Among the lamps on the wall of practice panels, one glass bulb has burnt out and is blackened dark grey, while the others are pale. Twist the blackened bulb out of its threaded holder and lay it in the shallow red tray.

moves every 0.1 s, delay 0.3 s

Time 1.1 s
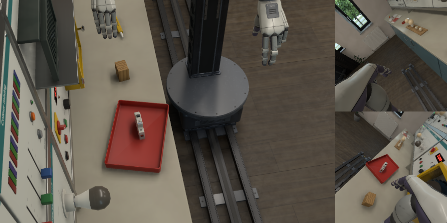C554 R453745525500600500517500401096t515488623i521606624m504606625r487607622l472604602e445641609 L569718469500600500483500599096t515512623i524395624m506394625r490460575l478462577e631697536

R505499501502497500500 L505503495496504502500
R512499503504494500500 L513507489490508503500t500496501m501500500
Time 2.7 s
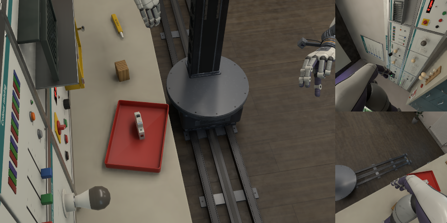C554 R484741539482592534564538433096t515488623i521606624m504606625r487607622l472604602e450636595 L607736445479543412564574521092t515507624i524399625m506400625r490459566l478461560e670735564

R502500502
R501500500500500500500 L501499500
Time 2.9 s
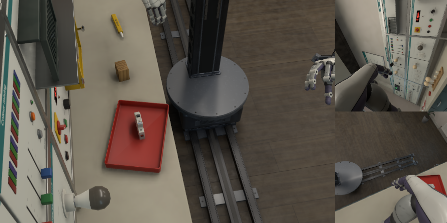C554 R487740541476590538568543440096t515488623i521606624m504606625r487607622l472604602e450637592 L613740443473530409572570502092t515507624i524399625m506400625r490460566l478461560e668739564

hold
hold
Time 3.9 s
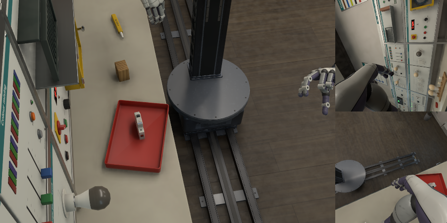C554 R485739540477589540566545439096t515488623i521606624m504606625r487607622l472604602e448638591 L605741434464524410574566488092t515507624i524399625m506400625r490460566l478461560e664740553

B557509430
B561513425
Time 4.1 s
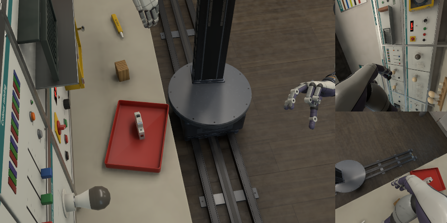C554 R480740537480588542561545434096t515488623i521606624m504606625r487607622l472604602e448638591 L591741422457524413573566483092t515507624i524399625m506400625r490460566l478461560e660740538

B562517422
B563521421
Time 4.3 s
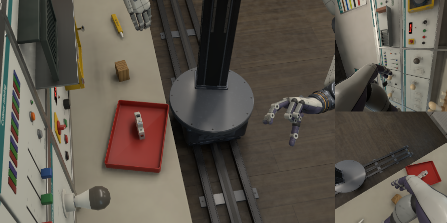C554 R475740534484589544554545429096t515488623i521606624m504606625r487607622l472604602e448638591 L574741408448524418571566475092t515507624i524399625m506400625r490460566l478461560e654739518

B561525421
B558527423
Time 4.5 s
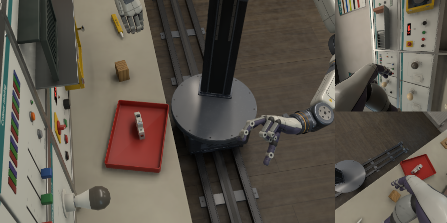C554 R470740531489589545545545423096t515488623i521606624m504606625r487607622l472604602e449638591 L554741394439525424567566467092t515507624i524399625m506400625r490460566l478461560e646739495

B554529426
B546530432
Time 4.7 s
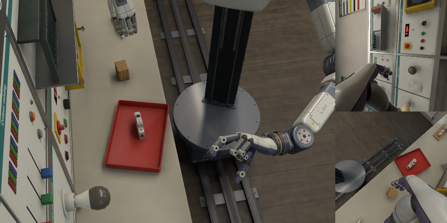C554 R466740528495589546536545418096t515488623i521606624m504606625r487607622l472604602e452638590 L534742382431525432563566460092t515507624i524399625m506400625r490460566l478461560e637739471

B540528438
B534526446
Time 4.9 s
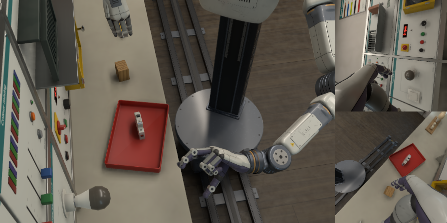C554 R464740526500589547526545414096t515488623i521606624m504606625r487607622l472604602e457638589 L514742374423525441558566453092t515507624i524399625m506400625r490460566l478461560e626739450

B527523455
B520519464
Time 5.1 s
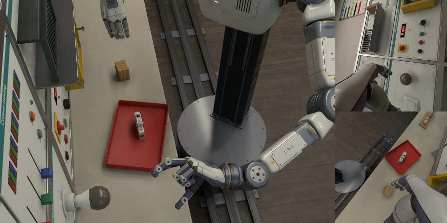C554 R463740525505588546517545412096t515488623i521606624m504606625r487607622l472604602e463638589 L497742368418525449553566447092t515507624i524399625m506400625r490460566l478461560e616739432

B513513476
B507507487
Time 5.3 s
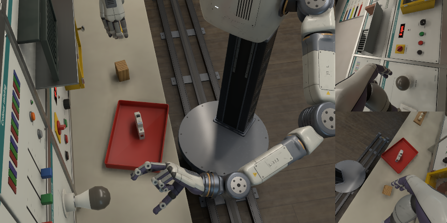C554 R463740525509588546510545411096t515488623i521606624m504606625r487607622l472604602e468638588 L485742366414525455549566443092t515507624i524399625m506400625r490460566l478461560e607739419

hold
hold
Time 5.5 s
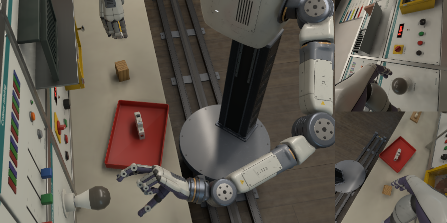C554 R463740524511588545506545411096t515488623i521606624m504606625r487607622l472604602e472638588 L477742365412525460546566441092t515507624i524399625m506400625r490459566l478461560e601739411

hold
hold
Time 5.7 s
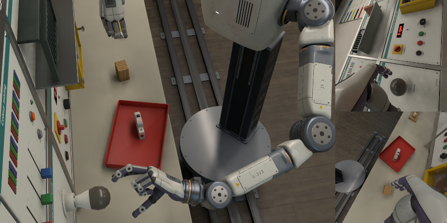C554 R464740524511588545505545411096t515488623i521606624m504606625r487607622l472604602e473638587 L475742365411525461545566440092t515507624i524399625m506400625r490460566l478461560e599739408

hold
hold
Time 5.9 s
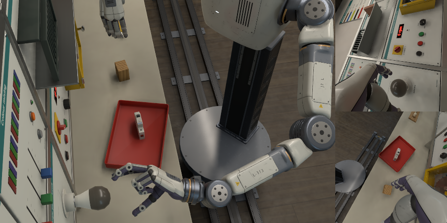C554 R464740525511588545505545411096t515488623i521606624m504606625r487607622l472604602e473638587 L475741365411524461545566440092t515507624i524399625m506400625r490460566l478461560e599739408

hold
hold
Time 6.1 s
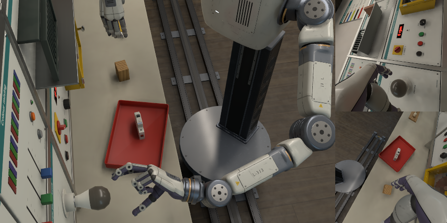C554 R463740525511588545505545411096t515488623i521606624m504606625r487607622l472604602e473638587 L475741365411525461545566440092t515507624i524399625m506400625r490460566l478461560e599739408

L495498499t500495500i500505500m500505500
L488496497
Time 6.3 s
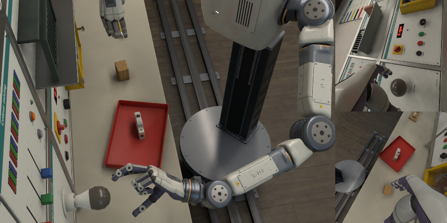C554 R464740525511588545505545411096t515488623i521606624m504606625r487607622l472604602e473638587 L476742365411525461545566440092t515507624i524399625m506400625r490460566l478461560e599740408

L479495495t500495500i500505500m500505500
L473495495t500496500i500505500m500505500
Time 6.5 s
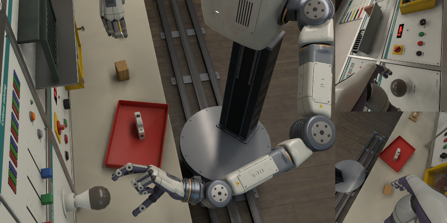C554 R464740525511588545505545411096t515488623i521606624m504606625r487607622l472604602e473638587 L475741365411525461545566440091t515506624i524400625m506400625r490460566l478461560e599739408

L472497495t500495500i500505500m500505500
L475498496i500505500m500505500
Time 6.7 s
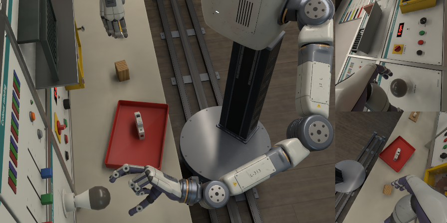C554 R464740525511588545505545411096t515488623i521606624m504606625r487607622l472604602e473638587 L473741364411525461545566440083t515502624i524404625m506404625r490460566l478461560e597739408

L481500497t500495500i500505500m500505500
L487499498t500495500i500505500m500505500
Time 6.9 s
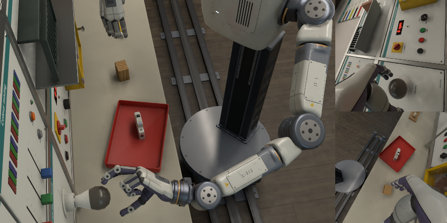C554 R464740525511588545505545411096t515488623i521606624m504606625r487607622l472604602e473638587 L467740363411524461545566440078t515500624i524407625m506407625r490459566l478461560e591737408

L493500499i500505500m500505500
Lt500496500i500505500m500505500
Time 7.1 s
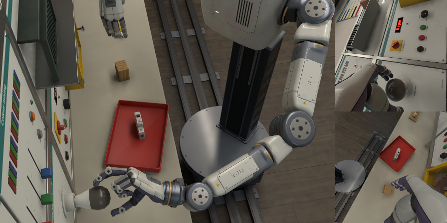C554 R463740525511588545505545411096t515488623i521606624m504606625r487607622l472604602e474638587 L462739362411524461545566440072t515497624i524410625m506410625r490459566l478461560e584736409

Lt500496500i500505500m500505500
Lt500496500i500505500m500505500
